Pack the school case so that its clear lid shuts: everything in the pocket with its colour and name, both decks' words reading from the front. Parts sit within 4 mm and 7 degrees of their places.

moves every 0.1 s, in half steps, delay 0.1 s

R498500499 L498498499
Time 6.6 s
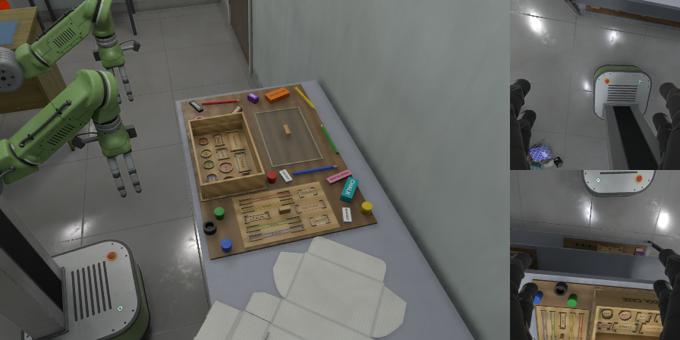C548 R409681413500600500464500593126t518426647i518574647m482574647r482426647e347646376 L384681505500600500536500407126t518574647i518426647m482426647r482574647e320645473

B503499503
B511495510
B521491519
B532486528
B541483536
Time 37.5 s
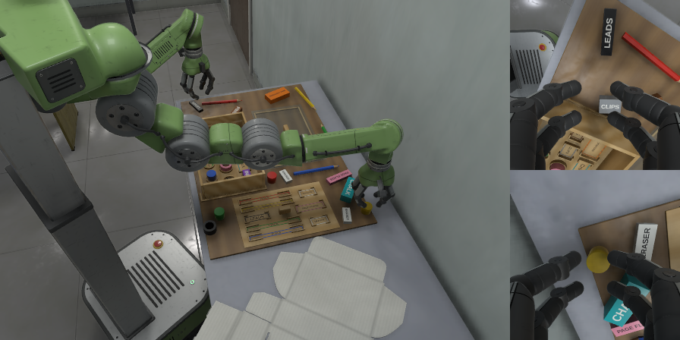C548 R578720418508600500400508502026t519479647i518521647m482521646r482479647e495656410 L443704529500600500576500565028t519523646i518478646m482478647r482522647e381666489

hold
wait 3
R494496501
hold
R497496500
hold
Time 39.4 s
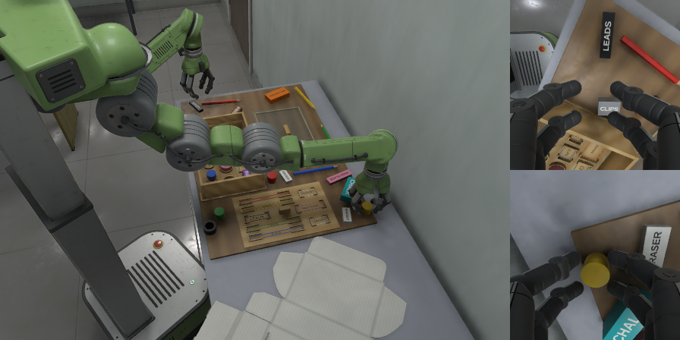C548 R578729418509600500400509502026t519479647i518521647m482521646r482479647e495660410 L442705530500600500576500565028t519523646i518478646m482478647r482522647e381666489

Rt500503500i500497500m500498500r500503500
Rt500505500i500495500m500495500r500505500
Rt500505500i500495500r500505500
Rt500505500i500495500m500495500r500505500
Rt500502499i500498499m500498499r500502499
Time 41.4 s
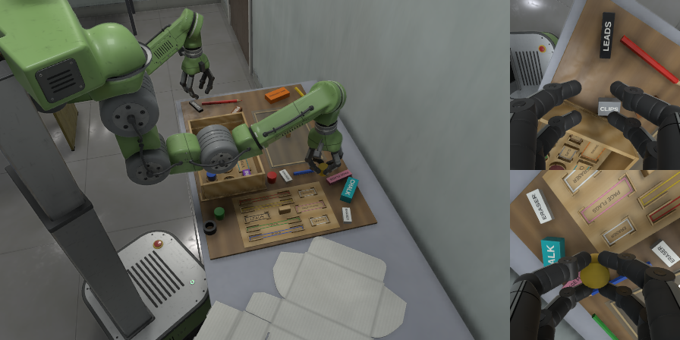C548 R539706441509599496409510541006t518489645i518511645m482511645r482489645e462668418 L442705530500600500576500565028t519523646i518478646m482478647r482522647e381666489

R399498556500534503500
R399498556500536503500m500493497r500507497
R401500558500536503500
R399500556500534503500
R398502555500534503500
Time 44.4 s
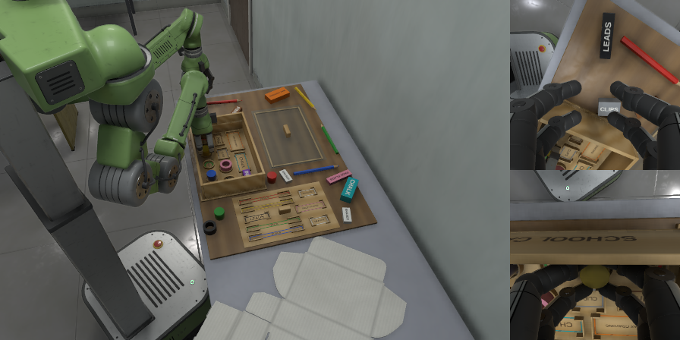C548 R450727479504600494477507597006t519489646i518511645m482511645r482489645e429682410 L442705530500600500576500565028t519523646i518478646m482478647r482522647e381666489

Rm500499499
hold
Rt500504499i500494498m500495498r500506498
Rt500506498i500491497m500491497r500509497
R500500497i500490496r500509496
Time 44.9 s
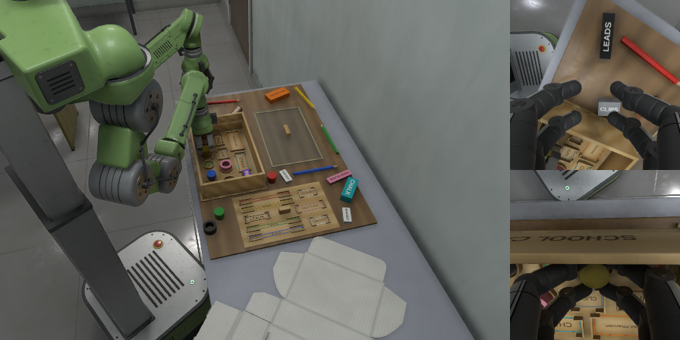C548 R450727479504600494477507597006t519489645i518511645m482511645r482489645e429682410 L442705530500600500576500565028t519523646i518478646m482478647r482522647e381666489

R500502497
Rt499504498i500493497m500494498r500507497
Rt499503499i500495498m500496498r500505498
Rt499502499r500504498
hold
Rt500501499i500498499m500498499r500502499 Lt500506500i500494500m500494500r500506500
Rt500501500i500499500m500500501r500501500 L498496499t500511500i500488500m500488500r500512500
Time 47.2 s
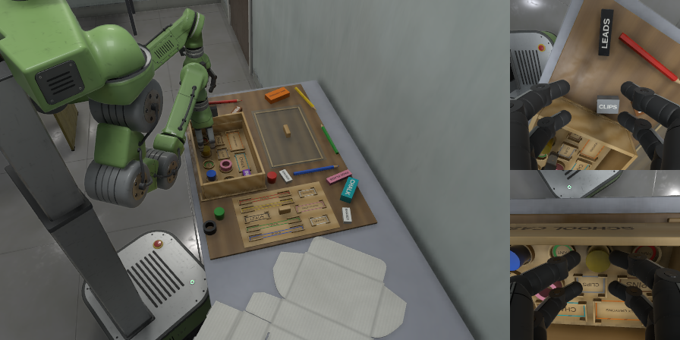C548 R452718478504600494475506597028t519478646i518522647m482522646r482478646e429678410 L444704529500600500576500565051t519533646i518466646m482466647r482534647e382666490

R580460468502486501500 L553520480
R593480463502484501500 L550544480e527518501
R597494461500482500500e515498507 L538562483e510510497
R597498461501478498500 L520568490
R597498461501478498500 L506558495
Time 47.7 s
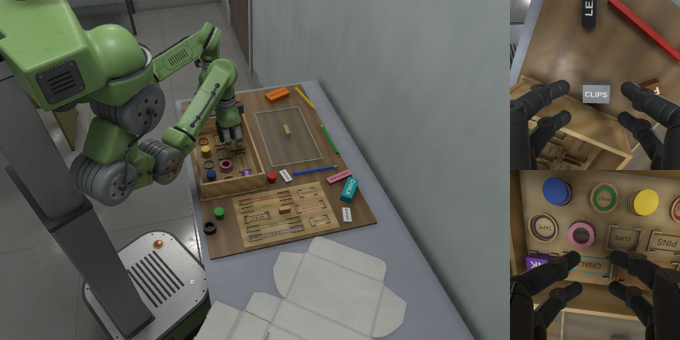C548 R478712468503600496459504591028t519478646i518522647m482522646r482478646e432672411 L457717525499600500576501565051t519533646i518466646m482466647r482534647e390669490

R597500461500476500500 L500538497
R599500459500476500500e538500519 L497520498
R599498460501476498500 L498508499
R600498461501474498500
R599500462500474500500
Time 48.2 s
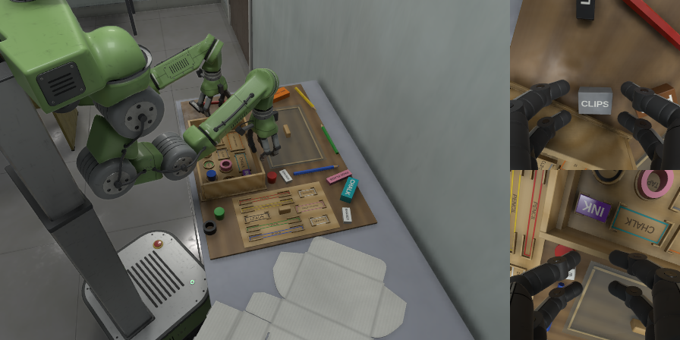C548 R502711459502600498441503581028t519478646i518522647m482522646r482478646e440671414 L457723524500600500576500565051t519533646i518466646m482466647r482534647e389673490

R599500462500474500500
R599500462501474498500
R599500462501476498500e567478508
R600502461501476498500
R600502461501476498500
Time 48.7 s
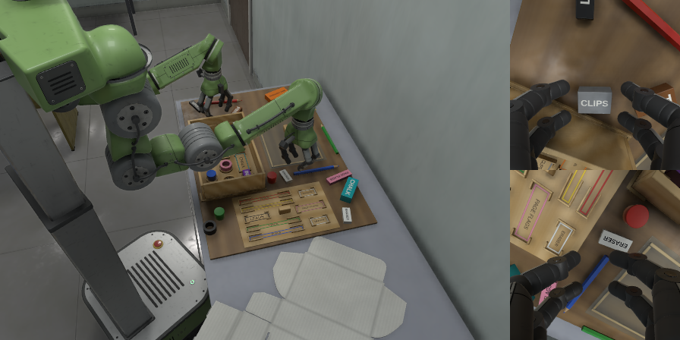C548 R529712448501600499424501565028t519478646i518522647m482522646r482478646e457666418 L457722524500600500576500565051t519533646i518466646m482466647r482534647e389672490

R599506462500478500500
R598508464501480498500 L497500500
R598510464501482498500
R591514466501484498500
R577520471501488498500
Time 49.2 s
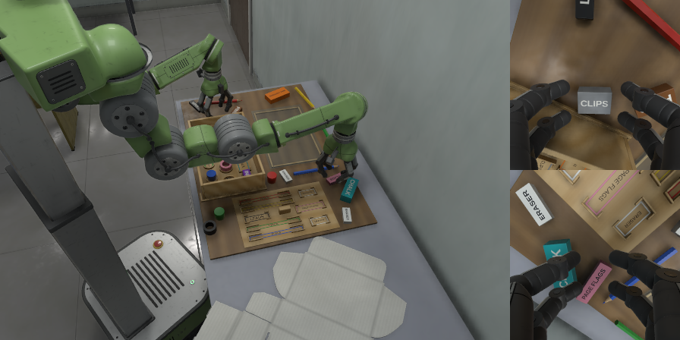C548 R556715438499600500413499549028t519478646i518522647m482522646r482478646e480659418 L457723524500600500576500565051t519533646i518466646m482466647r482534647e389672490

R555524481500492497500
R530520490500496497500
R511514498
R502506501500498497500
hold
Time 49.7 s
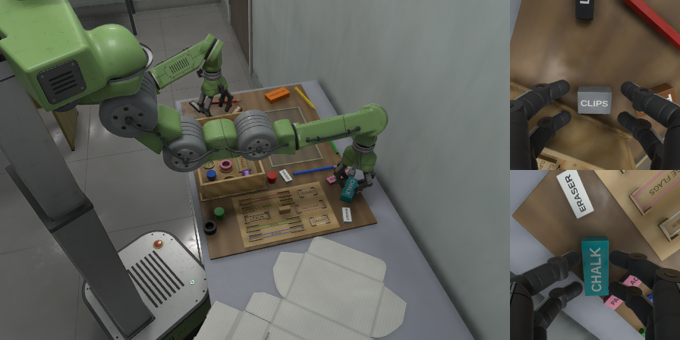C548 R567721434499600500410499544028t519478646i518522647m482522646r482478646e491656417 L457723524500600500576500565051t519533646i518466646m482466647r482534647e389672490

hold
hold
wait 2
R496496502
hold
hold
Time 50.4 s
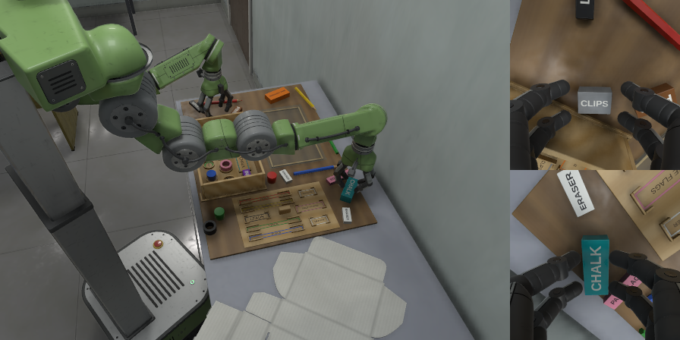C548 R567720434500600500410500544028t519478646i518522647m482522646r482478646e491656418 L457723524500600500576500565051t519533646i518466646m482466647r482534647e389672490

hold
L497512500498500499500
L494526501
L494532501
L497532500
L497524500
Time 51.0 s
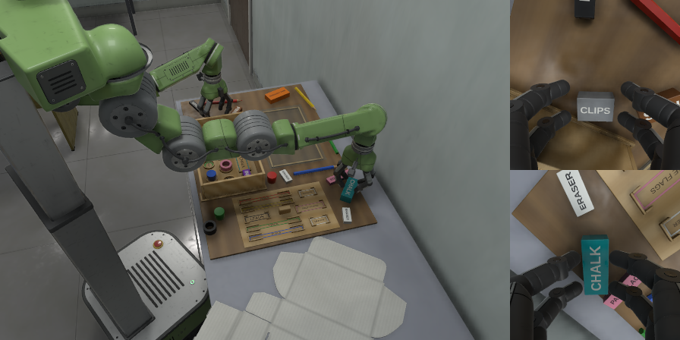C548 R567720434500600500410500544028t519478646i518522647m482522646r482478646e491656418 L457728524500600500576500565051t519533646i518466646m482466647r482534647e388675490

L497516500
L497508500
hold
hold
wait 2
Lt500496500i500505500m500505500r500495500
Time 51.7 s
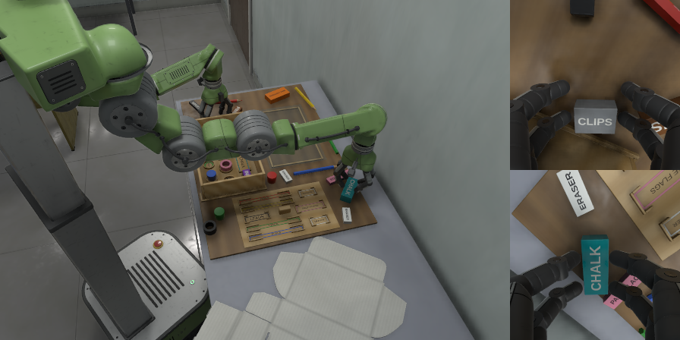C548 R567720434500600500410500544028t519478646i518522647m482522646r482478646e491656418 L457732524500600500576500565051t519533646i518466646m482466647r482534647e388676490

hold
Lt500496500i500505500m500505500r500495500
Lt500499500i500502500m500503499r500497499
Lt500495499i500507498m500508498r500492498
Lt500492498i500512497m500513497r500487497
Lt500490498i500514497m500516496r500484496
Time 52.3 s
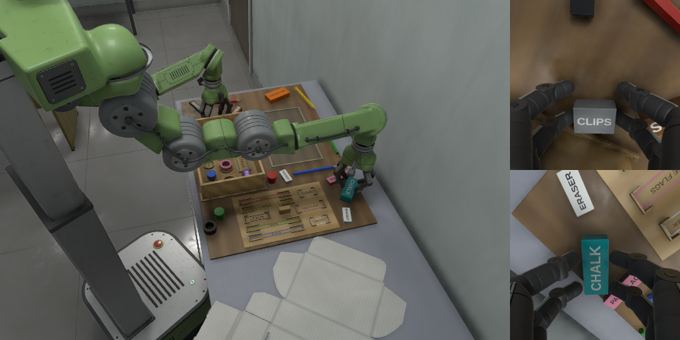C548 R567720434500600500410500544028t519478646i518522647m482522646r482478646e491656418 L457732524500600500576500565040t519529646i518472646m482471646r482529646e388676490

Lm500515496
L497492500t500505502i500492503m500501501r500499501
L497482500i500489503m500502500
Re502496501 L497462500m500502500r500498500e508504503
L498440499
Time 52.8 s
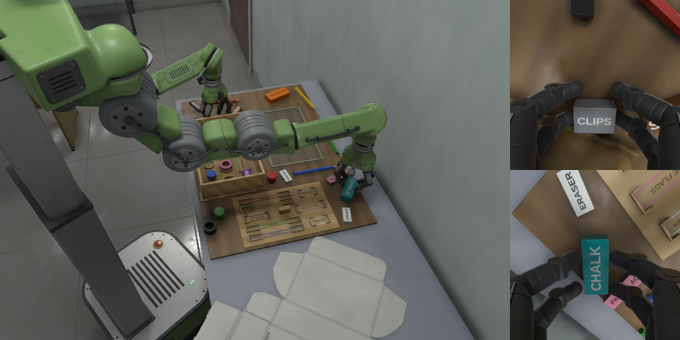C548 R567720434500600500410500544028t519478646i518522647m482522646r482478646e491656418 L457730525500600500576500565032t519525646i518477646m482471647r482529647e388676490

L500420497500510500500m500504500r500496499
L500402493500528500500r500496499
L503402480500548500500
L507412465500564500500m500505499r500495499
L512436448499572502500
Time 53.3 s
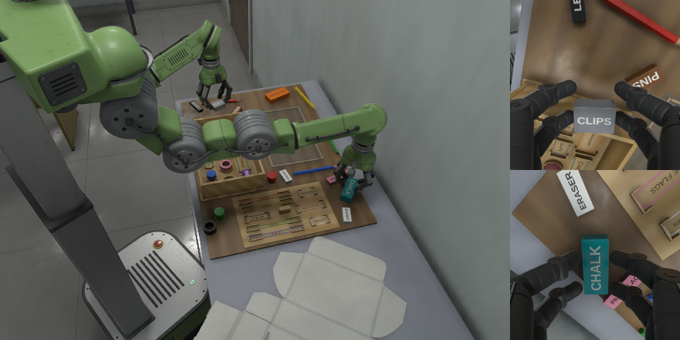C548 R567720434500600500410500544028t519478646i518522647m482522646r482478646e491655418 L458709523501600500587499549038t519527647i518473647m482471648r482529647e390667490

L515464434499576502500m500506498
L519486426500576500500r500494499
L519498426500576500500m500506498
L517504428500576500500r500493498
L516508429498574499500
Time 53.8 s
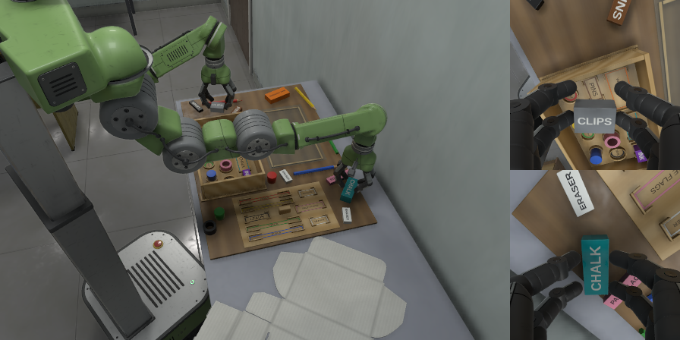C548 R567720434500600500410500544028t519478646i518522647m482522646r482478646e491655418 L463700503500600500597500474038t519527647i518473647m482472647r482529647e391657483

L516516429498574499500m500507499
L516526432500574500500r500493498
L516542437500574500500
L514560442498574499500m500508498r500492498
L508572456498568499500
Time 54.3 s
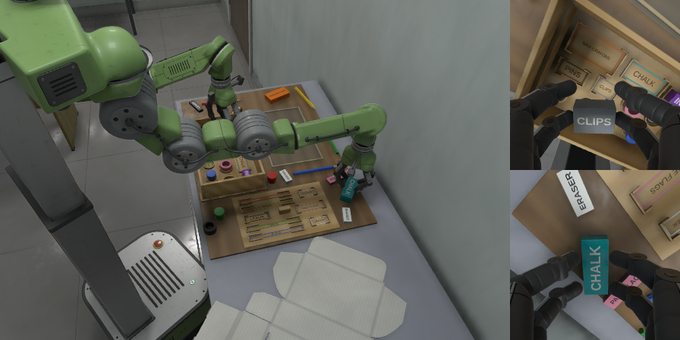C548 R567720434500600500410500544028t519478646i518522647m482522646r482478646e491655418 L468706486499600501563501422038t519527647i518473647m482471647r482528646e392658478

L503574472498554499500m500509498
L500564487498536499500
L498544496498518499500m500509498
L497522500r500491499
L497508500m500510498
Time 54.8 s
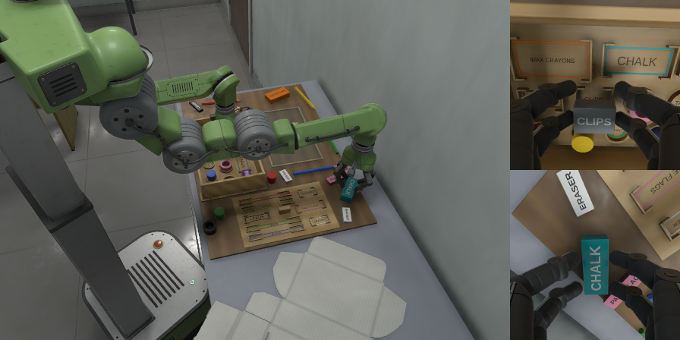C548 R567720434500600500410500544028t519478646i518522647m482522646r482478646e491655418 L470724479499600500524500403038t519527647i518473647m482471647r482528646e393666476

hold
hold
Lr500490498
Lm500510497
Lm500511497r500490497
L496496502r500489497
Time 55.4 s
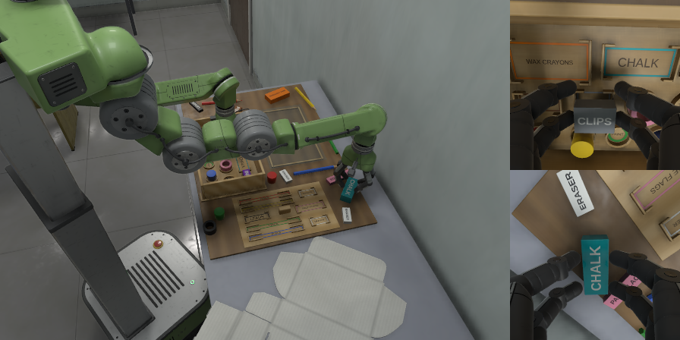C548 R567720434500600500410500544028t519478646i518522647m482522646r482478646e491655418 L470725479500600500524500403038t519527647i518473647m482472647r482529647e392666476

hold
hold
hold
R497504500t500494500i500506500m500506501r500494500 L497506500501502498500r500488497
R496510502501500498500t500491500i500508500m500508501r500492500 L494514501m500511497
R496516502 L494518501
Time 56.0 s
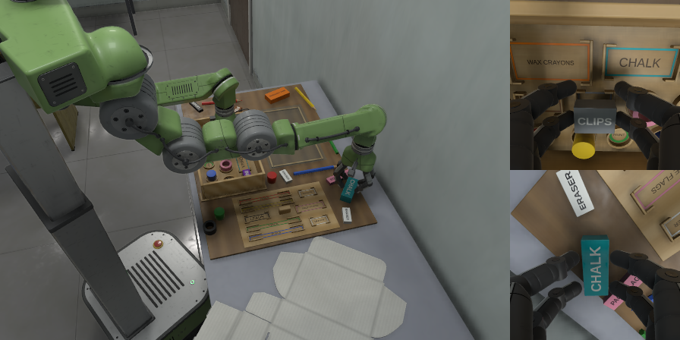C548 R567722434500600500410500544037t519473646i518526647m482526647r482474646e491656418 L469726480500600500523500403038t519527647i518473647m482472647r482528647e392667476

R497520500m500504500 L497516500m500512497
R497522500 L498514499r500487496
R497520500 L498508499
R497516500 L497504500
R496512499 Lm500513497
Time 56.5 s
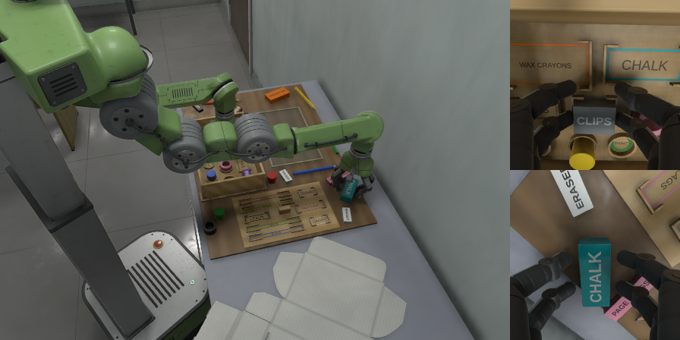C548 R567727434500600500410500544045t519469646i518530647m482530647r482470646e491658418 L469729480500600500523500403038t519527647i518473647m482472647r482528646e392668476

R496506499 Lr500487497
R496504499
R497502500
Lm500514497
hold
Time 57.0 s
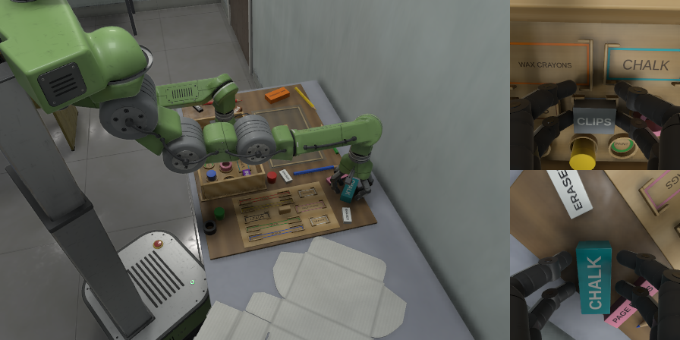C548 R567729434500600500410500544045t519469646i518530647m482530647r482470646e491659418 L469730480500600500523500403038t519527647i518473647m482472647r482528646e391668476

Lr500486497
Rt500502500i500497500m500497500r500503500 Lt500503500i500497500m500511497r500489498
Rt500504500i500494500m500495500r500505500 Lt500507500i500493500m500506498r500494498
Rt500504500m500495500 Li500493500m500505498r500495498
Rt500504500i500494500m500494500r500505500 Lm500504498r500496498
Rt500504500i500494500m500494500r500505500 Lm500504499r500497499
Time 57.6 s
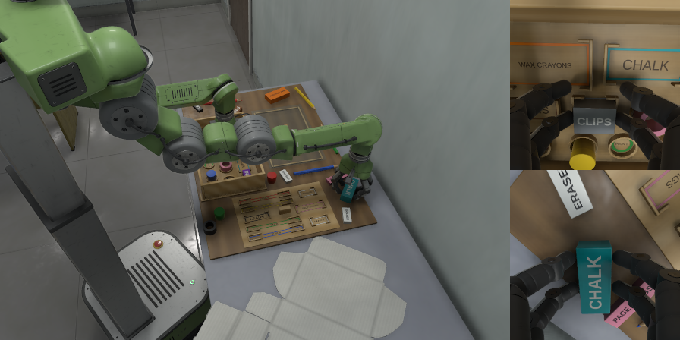C548 R567729434500600500410500544036t519473646i518525647m482526647r482474646e491659418 L469730480500600500523500403050t519533647i518467647m482471646r482529646e391668476

Rt500504500i500494500m500495500r500505500 Lm500503499r500498499
Rt499500500i500498499m500498499r500501500 Lm500502499r500499499
Rt500504499i500493498m500493498r500507498 Lm500501500r500499500
Rt500508498i500487496m500487496r500513496 Lm500499500r500499500
Rt500511497i500485495m500484495r500516495 Lr500500501
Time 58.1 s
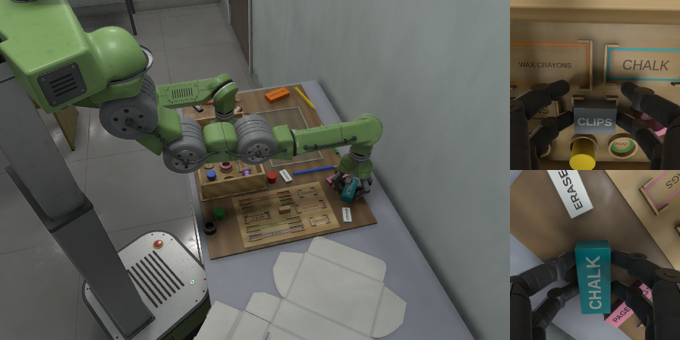C548 R567729434500600500410500544031t518475647i518522647m482523647r482476647e491659418 L469730480500600500523500403052t519534647i518466647m482471646r482530646e391668476

R497494500 L497496500m500498500r500501500
R497486500 L497488500m500498500r500502500
R496472499 L497476500m500497500r500503500
R494448501 L495452504498496499500m500497501
R490426503498496499500 L491432508500492500500r500502501e502488504
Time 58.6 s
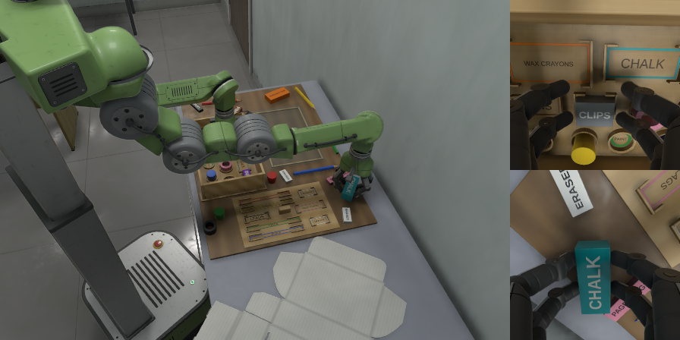C548 R567726434500600500410500544029t518476646i518521647m482522647r482477647e491659418 L469726480500600500524500403052t519534647i518466647m482468646r482532646e391667476

R475416513498492496500e498484503 L483420525500490500500e501492508
R459416524498488496500e488498506 L474418543500486500500r500501500e498490513
R438434538496486495500 L463432565499484502500e493494520
R420456549498484493500 L455452579500482503500
R409480557498480493500 L451474588500484503500e480498523
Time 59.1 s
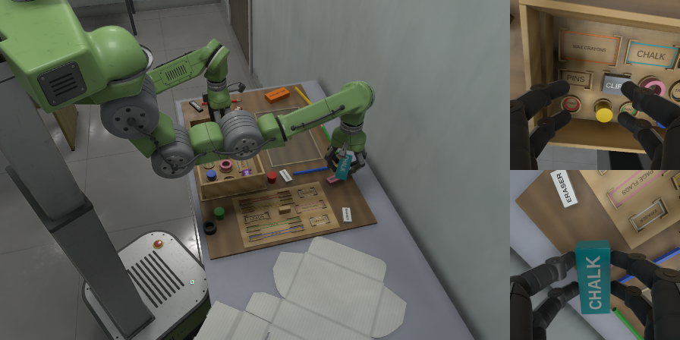C548 R555706442506600499406506534029t518476646i518521647m482522647r482477647e479658420 L462706493501600500537500407052t519534647i518466647m482466647r482534646e388664480

R405494559496480495500 L449488590502486501500e480506523
R404500560496478495500 L454496580502490501500e484508521
R404500560498478493500 L461498568
R405500559498478493500 L471500548
R405500559499476494500 L483500529
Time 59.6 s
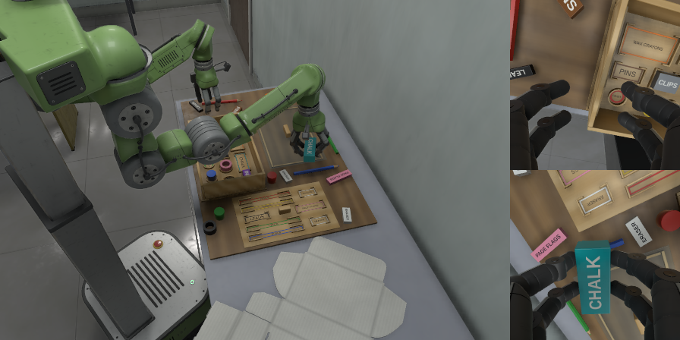C548 R530705458514599498402514514029t518476646i518521647m482522647r482477647e458665422 L451704513500600500543500410052t519534647i518466647m482466647r482534646e383665485

R405500559500476493500 L490500513
R405500559500478493500
R405500556500478493500e448522496
R406502554500478493500e454524495 Le502500501
R405500546500480493500
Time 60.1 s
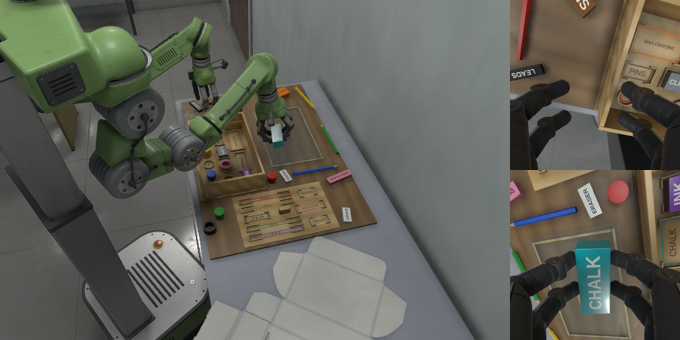C548 R508705472521598501402521495029t518476646i518521647m482522647r482477647e445669420 L450705515500600500543500410052t519534647i518466647m482466647r482534646e383665485

R406500531501482496500
R412502493501484496500
R423504459501486496500 L498498499
R439518441501488496500
R455538443501490498500
